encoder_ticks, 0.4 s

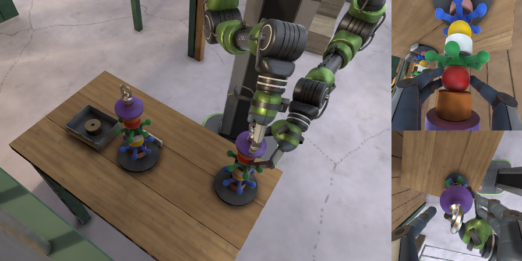R joints -32 12 114 -17 -89 -159, 499 8 302, -1 -1 -100, -99 -11 1, 77, tips 0 -47 146, 12 47 147, -12 46 147. L joints -20 -16 109 -16 -30 -96, 499 13 199, 45 -69 -57, 84 55 0, 43, tips 0 30 145, 12 -31 146, -12 -30 146. Torso joints 756. Base. Camera 945 -41 880, -57 -13 -81, -29 96 5
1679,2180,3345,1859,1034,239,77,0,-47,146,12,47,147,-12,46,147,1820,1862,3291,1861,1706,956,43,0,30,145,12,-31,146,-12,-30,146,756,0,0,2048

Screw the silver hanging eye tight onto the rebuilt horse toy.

1691,2177,3346,1926,1059,154,40,0,-28,146,12,28,147,-12,27,147,1820,1861,3289,1861,1704,955,28,0,8,138,12,-10,140,-12,-12,142,756,0,0,2048
